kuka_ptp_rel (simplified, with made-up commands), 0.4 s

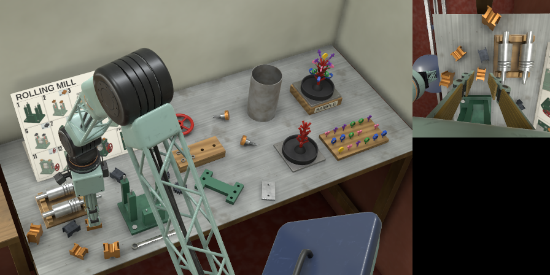R joints 79 29 121 0 30 -70, 146 -613 65, 0 0 -100, -17 -98 0, 45. Torso joints 33. Base. Camera 411 469 1611, -34 -58 -74, -88 47 4

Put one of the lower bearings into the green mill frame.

PTP_REL {A1 -0.03, A2 1.87, A3 0.95, A4 0.06, A5 -2.82, A6 -0.03}
GRIP(45.5)
